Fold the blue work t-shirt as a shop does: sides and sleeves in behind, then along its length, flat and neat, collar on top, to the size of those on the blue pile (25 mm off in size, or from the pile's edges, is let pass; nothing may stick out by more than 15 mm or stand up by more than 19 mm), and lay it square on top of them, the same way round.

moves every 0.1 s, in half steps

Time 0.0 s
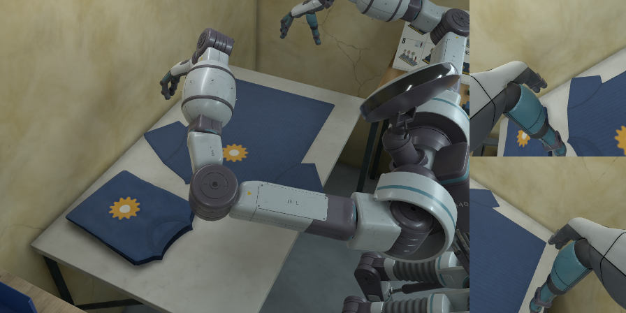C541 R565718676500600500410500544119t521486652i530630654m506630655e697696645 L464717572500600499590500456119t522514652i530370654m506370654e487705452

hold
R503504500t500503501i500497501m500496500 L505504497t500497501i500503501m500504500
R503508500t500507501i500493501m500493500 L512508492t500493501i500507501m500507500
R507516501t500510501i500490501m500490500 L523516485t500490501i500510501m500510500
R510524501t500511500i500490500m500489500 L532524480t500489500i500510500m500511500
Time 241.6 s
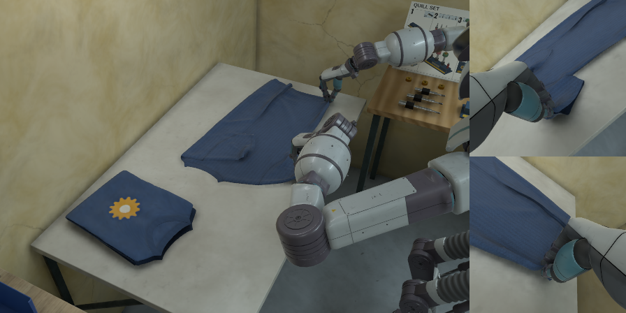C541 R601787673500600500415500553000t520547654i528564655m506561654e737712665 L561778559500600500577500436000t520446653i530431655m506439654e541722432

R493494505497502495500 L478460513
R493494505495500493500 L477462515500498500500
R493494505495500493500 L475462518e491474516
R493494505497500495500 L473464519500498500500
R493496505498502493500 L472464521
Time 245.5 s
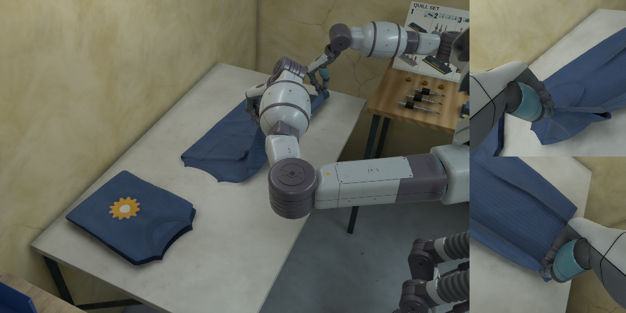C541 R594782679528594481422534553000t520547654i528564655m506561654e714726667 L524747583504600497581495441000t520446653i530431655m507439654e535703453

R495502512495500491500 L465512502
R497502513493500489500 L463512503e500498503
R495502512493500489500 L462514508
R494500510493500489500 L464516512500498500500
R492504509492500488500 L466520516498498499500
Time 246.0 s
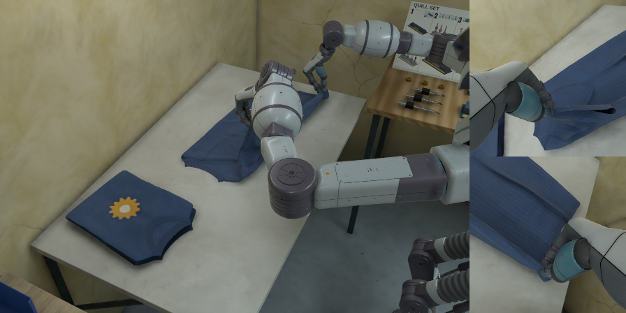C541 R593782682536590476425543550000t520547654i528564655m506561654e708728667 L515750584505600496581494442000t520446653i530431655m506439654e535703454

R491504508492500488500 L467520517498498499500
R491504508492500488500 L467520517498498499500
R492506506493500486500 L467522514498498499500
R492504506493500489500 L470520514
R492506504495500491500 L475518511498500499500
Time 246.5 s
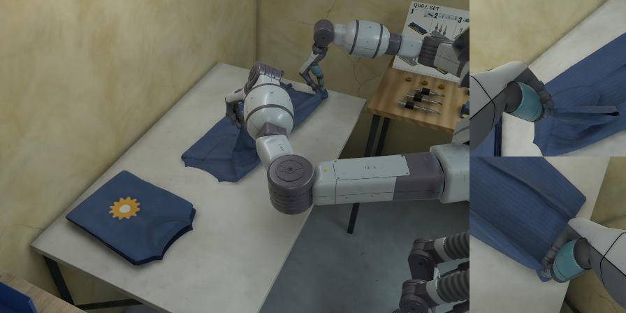C541 R591783683545584469430554547000t520547654i528564655m506561654e698730666 L507755588506600495582492443000t520446653i530431655m506439654e535706459

R493504505495500493500 L482514509e500498513
R496504502497500495500 L488510508
hold
hold
hold
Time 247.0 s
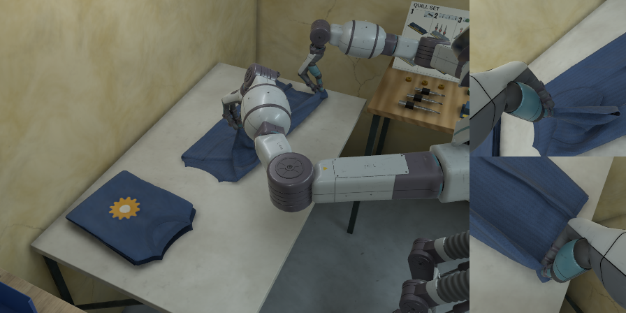C541 R591784684547582468432557546000t520547654i528564655m506561654e694731666 L504757589507600494582491443000t520446653i530431655m506439654e535706461

hold
hold
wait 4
R499500502 L496504502
L492508504
R497502503498500499500 L488514505
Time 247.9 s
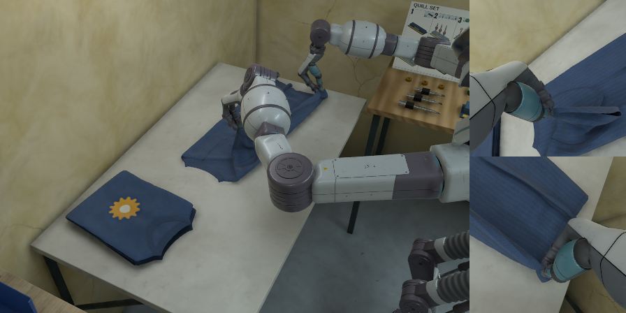C541 R591783684547582468432557546000t520547654i528564655m506561654e694731666 L504758590507600495582491443000t520446653i530431655m506439654e535706462

R497504503 L485518508
R495504503498500496500 L481524513
R495504503 L479528516
R493504505498500496500 L476530516
R496506505 L477530515
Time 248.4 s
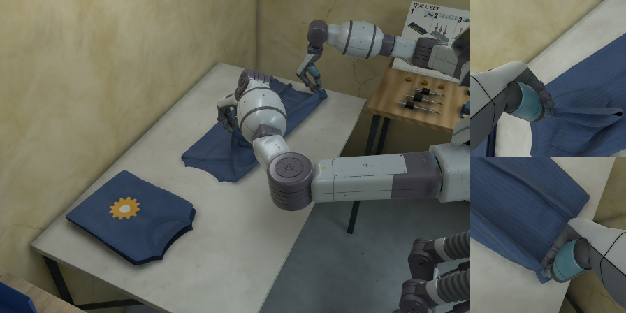C541 R590784685549580467433559545000t520547654i528564655m506561654e691731665 L499764593507600494582491443000t520446653i530431655m506439654e536709466

R496506505497500497500 L479530516
R496506505 L479530516500498500500
R495504506498500496500 L479530516e503508521
R493504505e486494501 L480530517e503506521
R493504505 L479532516
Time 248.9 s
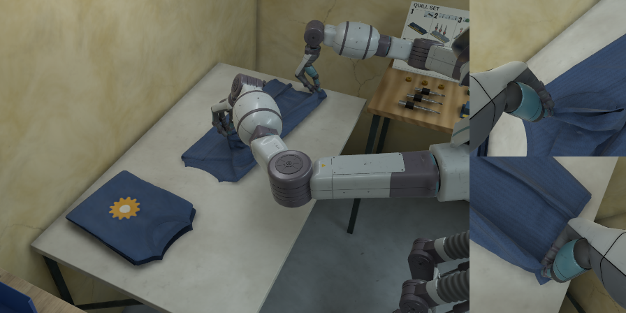C541 R588786686551579465435562544000t520547654i528564655m506561654e688732665 L494771597507600494582491443000t520446653i530431655m507439654e537712471

R496504505498500499500 L482532516
R496506505 L483532517502498501500
R496506505498500499500 L485532518
R496506505500500497500 L486530517
R495504503 L488524514
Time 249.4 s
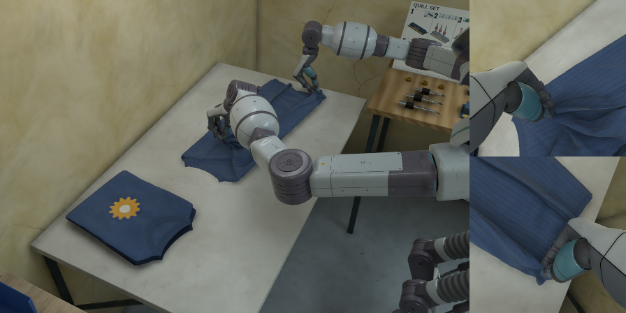C541 R588787687552577464436563544000t520547654i528564655m506561654e685731665 L490779601507600495582491444000t520446653i530431655m506439654e538716477

R495502503498498499500 L489518509
L493512505500498500500
L499506504
L500502503
hold
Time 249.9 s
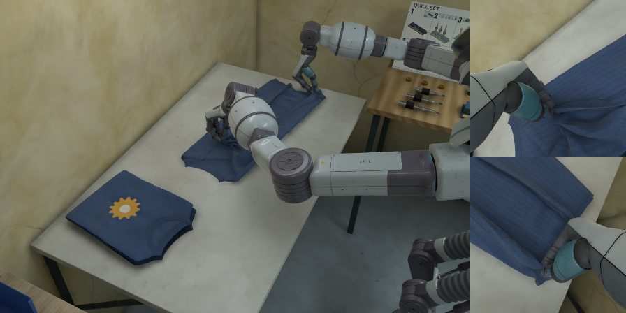C541 R587787687553577464436564543000t520547654i528564655m506561654e684732664 L488782603507600495583491445000t520446653i530431655m507439654e539717480

hold
hold
L497500503502500501500
R499500502 L495500509
R497502503 L491502516502500504500
R495502503 L489504519503500505500
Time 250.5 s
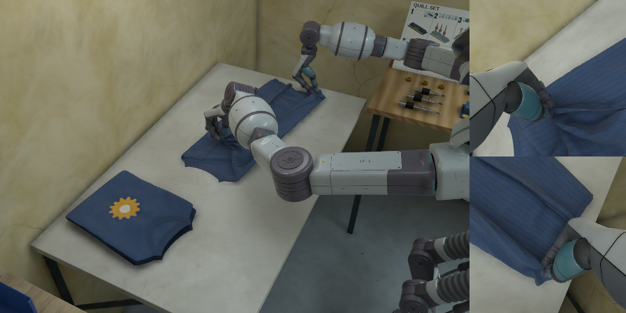C541 R587787687553577464436564543000t520547654i528564655m506561654e684732664 L487782605505600496583493445000t520446653i530431655m506439654e539718481

R495502503 L486508522505500509500
R495500503 L484508526505500509500e506502515
R496500505 L484512528505500507500e507502526
R496502505 L484512528505500504500e507502529
R497504503 L487518525
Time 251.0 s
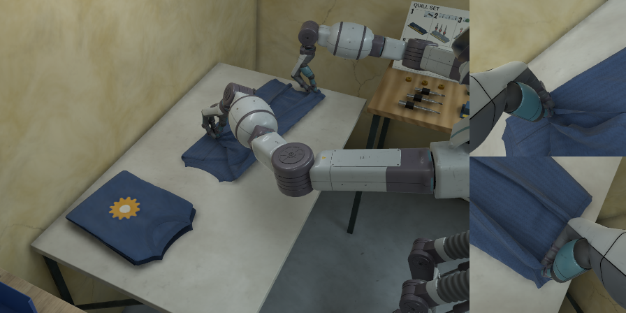C541 R585788688553577464436564543000t520547654i528564655m506561654e682732664 L483785612501600500583499444000t520446653i530431655m506439654e541718487

R497504503 L489516519
L491514514
R499500502 L492508509
R498500499 L498504506
hold
